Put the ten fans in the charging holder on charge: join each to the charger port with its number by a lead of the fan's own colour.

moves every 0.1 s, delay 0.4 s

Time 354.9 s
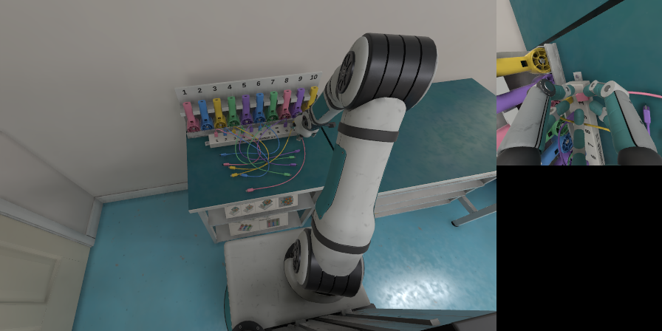C556 R565674420505579561416536460035t500474646i524492646m515521646r485520646l476492646e551545319 E490556

R501507501507495512500
R501509500504496508500
R501510499
R500508499
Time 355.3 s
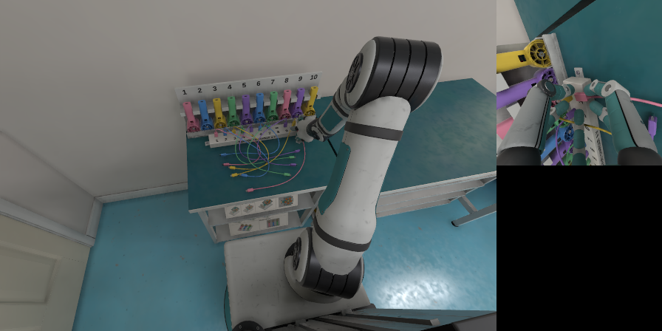C556 R564677420490571570415531457035t500474647i525492647m515521646r485520646l475492646e556548322 E490556

R500506499t500502500i499500500m500499500
R500504500502500501500t500502499i498501499m499498499r502501500l501501499
R500503501503501501500t500506497i492503496m496493497r507496497l507503497
R500502501504501501500t500510495i487504493m492489494r510491494l513504494
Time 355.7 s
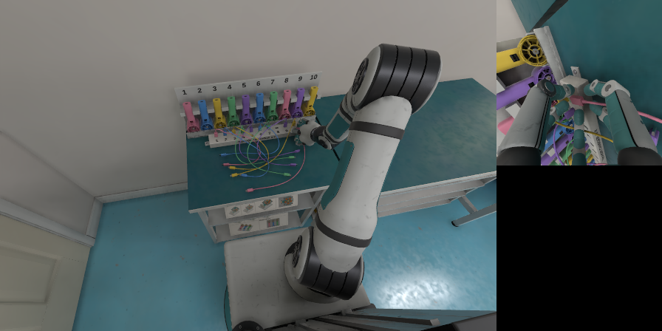C556 R564681421479564573414524454035t500474647i525492647m515521646r485521646l475492646e561553326 E490556

R500501501504500501500t500511496i487504494m492489494r511490494l513504494
R499500501504500501500
R498500501504500501500
R497500500504500501500m499499499
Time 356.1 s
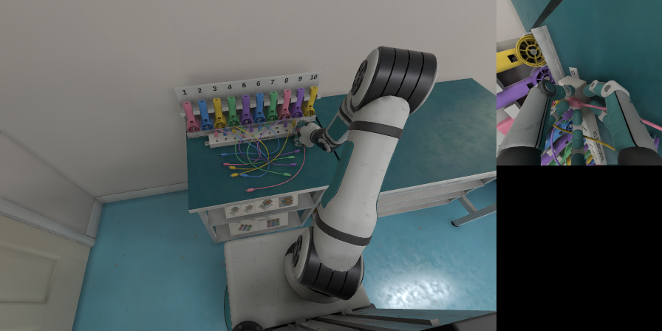C556 R564682421478562576414524455033t500476646i522493645m514519645r483518646l477493645e562554328 E490556

R497500500504499501500l503502499
Rt500508496i496501499m498497499r504497499l504503499
R497499501
hold
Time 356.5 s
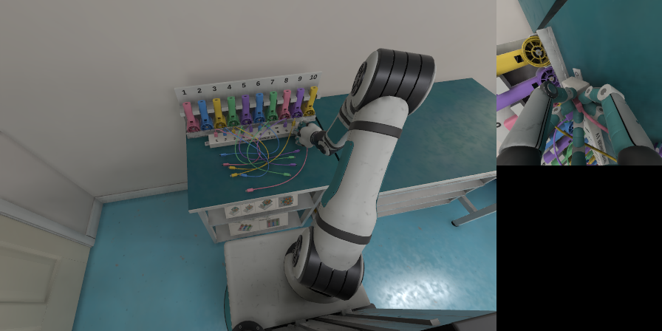C556 R564682422477556580413525458014t500480645i512496641m507510641r491510641l487495641e563556329 E490556

R497499501t500508496i495501498m497497498l505503497
R497498501t500505498i494501498m497496498r504496497l505503497
hold
R498496502m497496497
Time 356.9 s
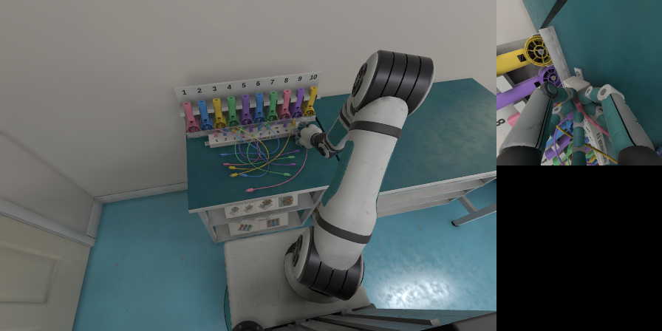C556 R564682422477553582413526458013t500481645i512496641m507510641r492510642l487495642e564557330 E490556

R499494502i494502497r504495497
R499491502i494501497m496496497
R499490502t500504498
R499494499t500505498i497500499m498498499r502497498l503502499
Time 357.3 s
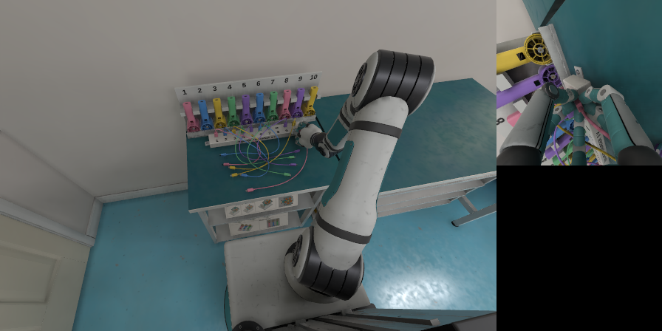C556 R563682422476553581413526458011t500483644i512497641m507510642r492510642l488495642e564556329 E490556

R500497498t500503499i499500501m500499501r501499500l501501500
Ri499500500
Rt500504498m499498499r502498499l502501499
Ri497500499l503501499
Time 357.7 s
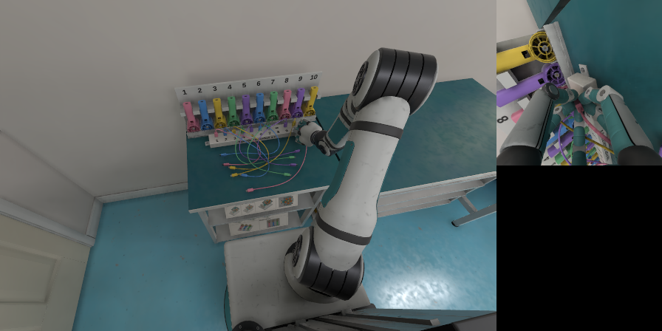C556 R563679423476553581413526458011t500483644i511497641m507510641r492510642l488496642e563555328 E490556

Rr502497498
hold
hold
R500497497494504490500
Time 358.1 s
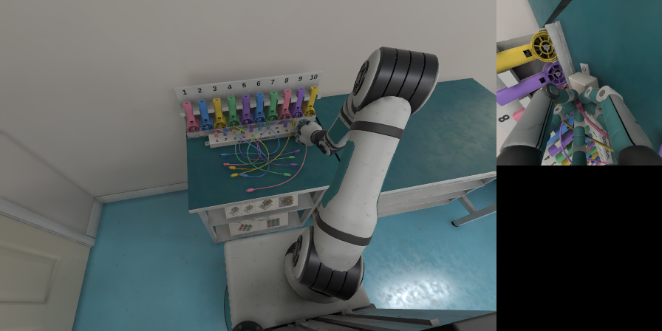C556 R563678422476553581413526458013t500484645i512497642m508510643r492511643l487496643e563554327 E490556

R500495494487507481500
R499493492481507481500t500505498i497501498m498497498r502496498l503501498
R500495492478507483500t500506497i495501497m497496497r503495497l505502497
R500496495475507486500t500507497i494502497m496495497r504494497l506502497
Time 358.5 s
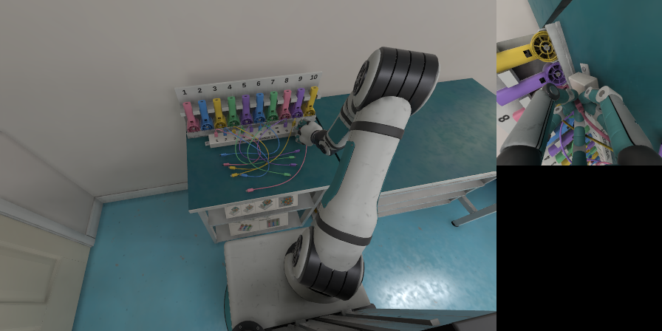C556 R563678422476553581413526458012t500484645i511497643m508510643r492511643l488496643e563554327 E490556

R498497497473506490500t500507496i493502496m496494496r505493496l507502496
R500497499472507493500m496494497
R501499500472507500500t500507496
R500501502473506506500
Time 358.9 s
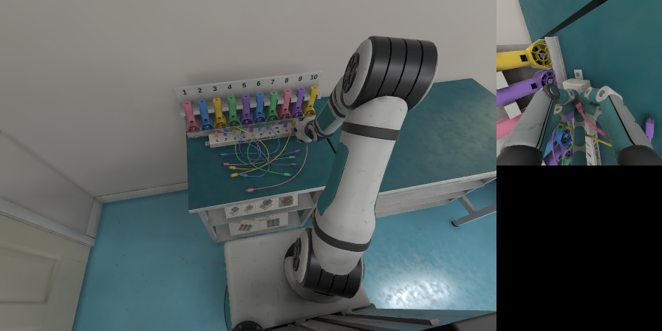C556 R564677420501575566418538458012t500484645i511497642m507510642r492511643l488496643e553547321 E490556

R500501502476504509500
R501501502480503510500
R500501504487502508500t500506498i496501498m497496498r503495497l505502498
R499500507t500507497i494501497m496495497r504493496l506502497
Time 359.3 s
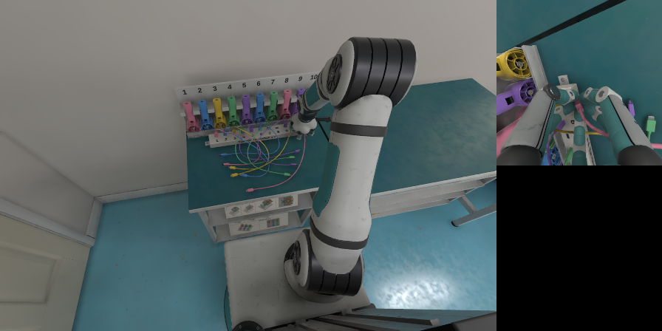C556 R565677418513594530416527452011t500485644i510497642m507510643r493511643l488496643e549549325 E490556

R498499508499500501500t500506497i496501498m497496497r503494497l505502497
R498498508500500501500t500505498i497501499m498497498r503496498l504501498
R499499507
R500499506
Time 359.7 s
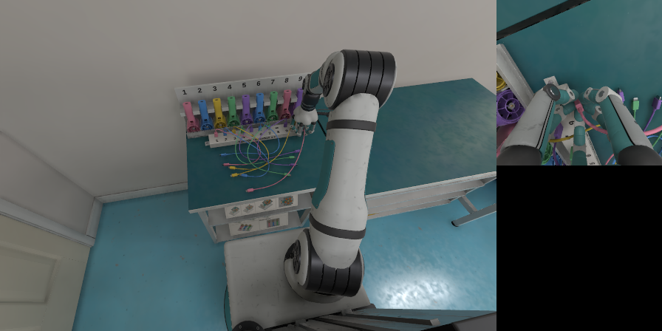C556 R564679418501600501412502452011t500484645i510497642m507510643r493511643l488496643e552558334 E490556

Rt500505497i496501498r503495497
R500499501t500506497m497496498r503494497l505502498
R500499500t500507497i494501497m496495497r504492496l507502497
R500498498t500508496i492502496m495493496r505491495l508502495
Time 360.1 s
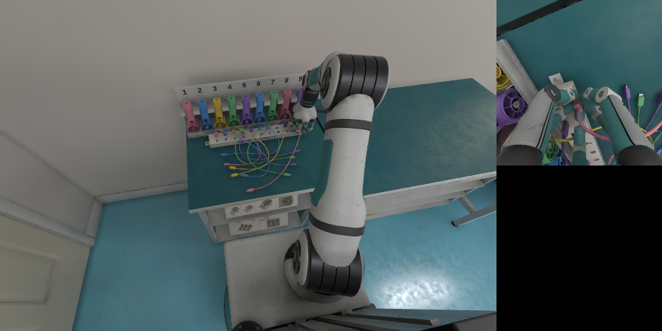C556 R563679422500600500412500452011t500485645i510497643m507510643r493512644l488496643e552561337 E490556

R501498497t500509495i491502495r506490494l509502494
Rm495492495
Rt500506497i496501498m497496498r503494497l505501498
R500498499
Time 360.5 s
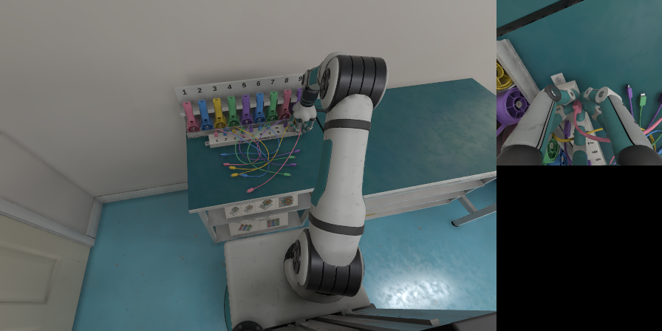C556 R563679423500600500412500452011t500485645i511497643m507510643r493512644l488497644e552562337 E490556

hold
R500499499
R500496499t500508496i493502496m495493496r505491495l508502495
R500485499t500513493i487504491m492488491r509486490l514504491
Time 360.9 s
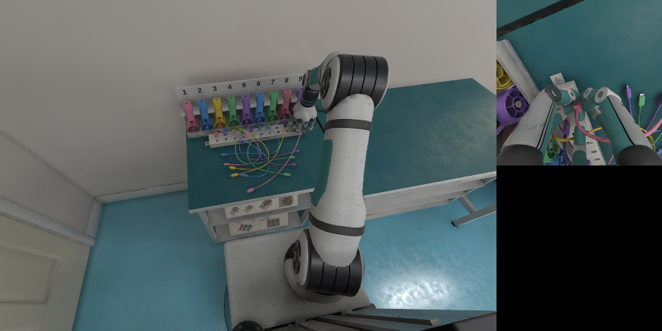C556 R563678422500600500412500452010t500485645i510497643m507509643r493512644l488496643e552561337 E490556

R500470498i486504490m491488490r510485489l515505490
R500456498t500514492
R497448499i486504491
R485448501i485505490m491487490r510484488l516505489
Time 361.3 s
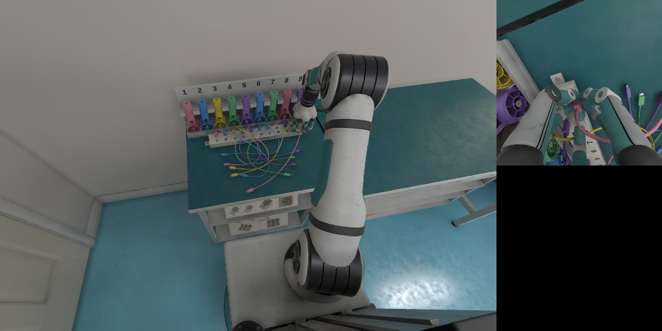C556 R563678422500600500412500452011t500485646i510497643m507509644r493512645l488496644e552561336 E490556

R471457504t500516490i483506488m489485488r512482486l519506487
R458474507t500518489i480506486m488483486r513480484l521506485
R453494509t500519488i479507485m487482485r514479483l522507484
R458518509t500516490i483506488m489485488r512482486l518506487
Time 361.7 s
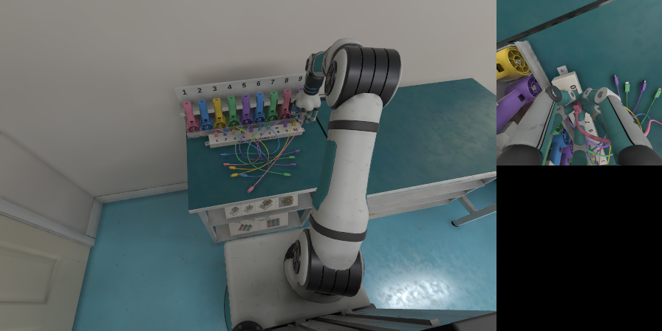C556 R562660422500600500412500452009t500486646i509497643m506509643r493511644l489497644e551554330 E490556

R469538508t500513492i487504491m492489491r509485489l515504490
R485549506t500514492i485505490m491487490r510484489l516505490
R496551504t500516490i483506487m489485487r512482486l519506487
R500541501t500518488i480506485m488483485r513480483l521506484
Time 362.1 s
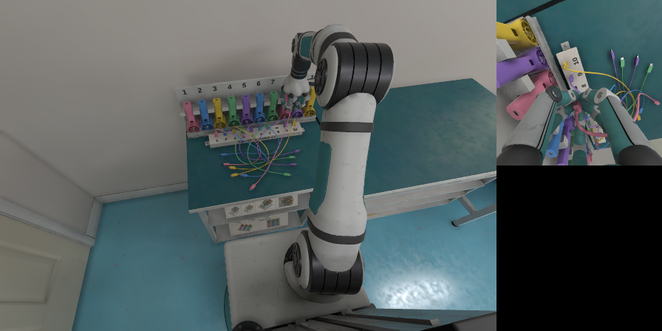C556 R546649425500600500412500452008t500486646i509497643m506508643r493511644l489497644e544552329 E490556

R501527500t500519488i479507484m487482484r514479482l523507483
R501512499t500516490i483506488m489485488r512482486l519506487
Rt500513492i487504491m492488491r509485489l515504490
hold
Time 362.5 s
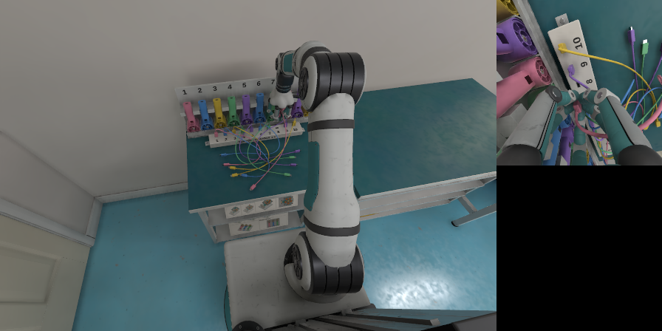C556 R537668428500600500412500452009t500486646i509497643m506508643r493511645l489497644e541561337 E490556

hold
hold
R501500499
R501502499
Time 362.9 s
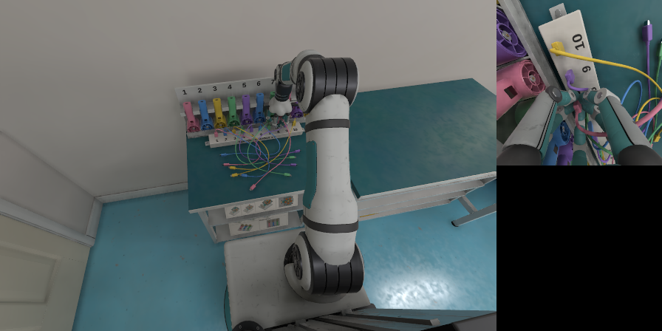C556 R537676428500600500412500452009t500486646i509497643m506508643r493511644l489497644e541564339 E490556

R501505499
R501506499
R501506499
R501507499t500515491i485505489m491487489r510484488l516505489
R500508499t500517490i482506487m489485487r512482486l519506487
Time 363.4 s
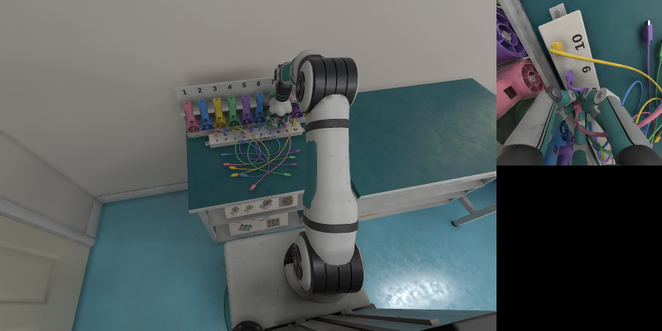C556 R537676428500600500412500452009t500486646i509497643m506508643r493511644l489497644e541564339 E490556

R500508499500499499500t500519488i480506485m488483485r514480483l521507484
Ri479507484m487482484r514479482l522507483
R500509499
Rl522507484
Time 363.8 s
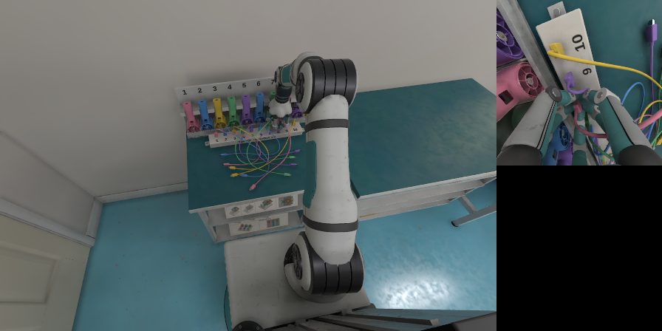C556 R538678429499600500412500452009t500486646i509497643m506508643r493511644l489497644e541565340 E490556

hold
R500507499
hold
R500508499
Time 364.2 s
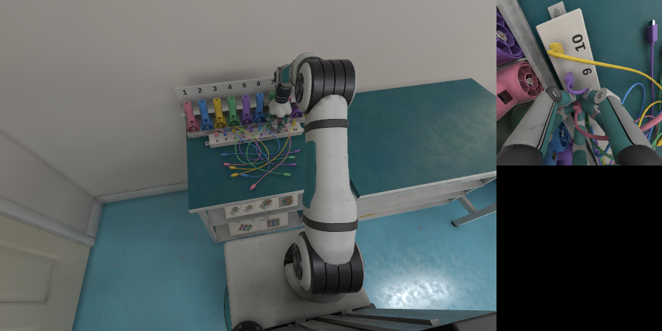C556 R538679429500600500412500452008t500486645i509497643m506508643r493511644l489497643e541565341 E490556

R501508499
hold
R500507499
R500508499
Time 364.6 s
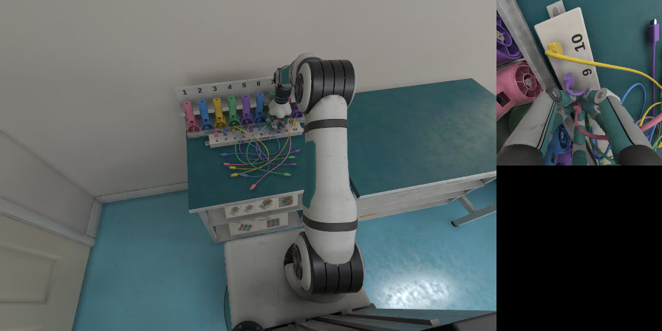C556 R537679429500600500412500452008t500486645i509498643m506508643r493511644l489497643e541565341 E490556

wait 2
R500504499
R500501499t500519488r514479482l523507483
Rt500513492i486504490m491488490r510485488l516505489
R501500499t500501498i500499499m500500499r501497498l501500499
Rt500492501i511496503m507509503r494506502l491497503
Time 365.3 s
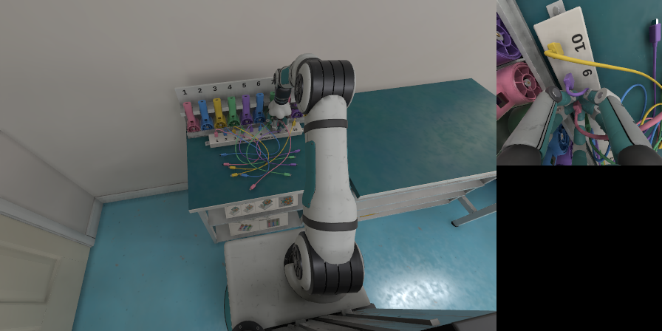C556 R538680429501600500412501452008t500486645i509498643m506508643r493511644l489497643e541566341 E490556

Rt500491501i513496504m508511504r493508502l489496503
Rt500491502i513496504m506509503r493508503l489496503
Rt500492502i510497503m503504502r495507502l494498502
Ri507498502m502502501r497505502
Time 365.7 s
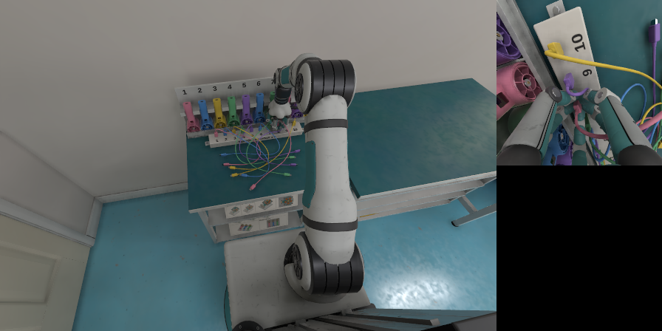C556 R538680429500600500412500452009t500486645i509497643m506509643r493511644l488497644e541565341 E490556

Rl498499501
hold
R500500499t500499500i501499500m499499500r500501500l502501499
R500498499t500505498i494502497m496495497r504496497l507502496
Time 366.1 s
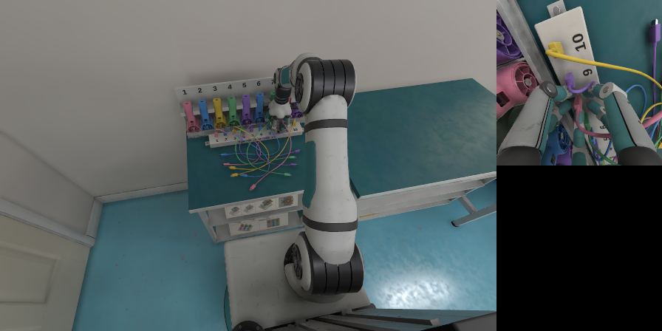C556 R538679429500600500413500451029t500477646i522493646m513518646r486518646l479493646e541565340 E490556

R501494499t500507497i492503496m495493496r505494496l509503495
R501485499t500504498i495502498m498497498r503497498l504501498
R501475499t500496501i504499501m503505501r498503501l495498502
R501464497t500492502i509497503m507509503r494508503l489496503
R501455496t500493502m506509503
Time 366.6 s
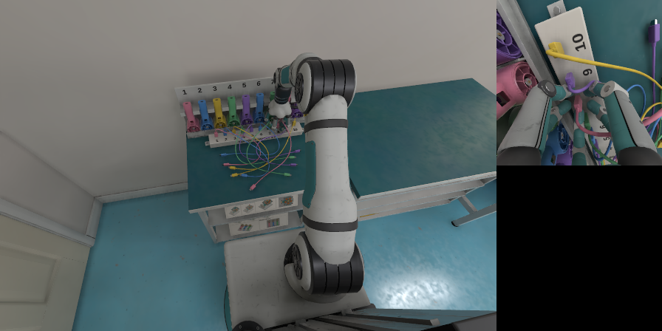C556 R537679428500600500413500451027t500477646i521493645m511516645r487518645l481494645e541565340 E490556

R502450495m504505501
R502450493
R502458493
R502469493
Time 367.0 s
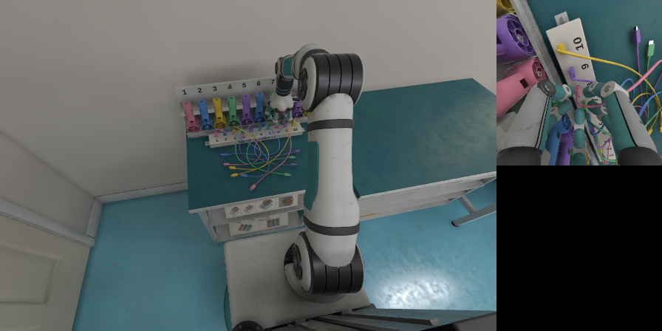C556 R538667428500600500413500451033t500474646i523493646m514519646r486520646l477492646e541561336 E490556

R501484496
R501495498
hold
hold
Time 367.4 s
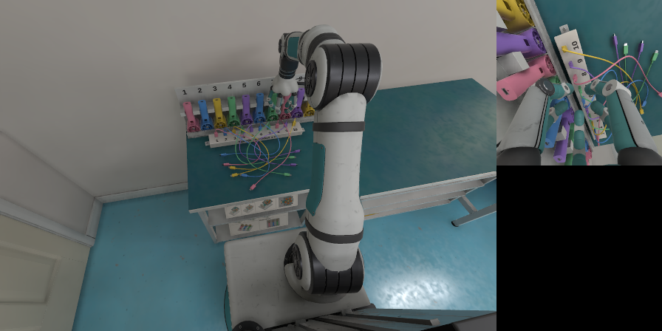C556 R538647426500600500413501451040t500472647i526492647m517523646r483523647l473491646e541553329 E490556

R499497493500510500500
R498495487500521500500
R497492481500530500500
R496492476499537500500
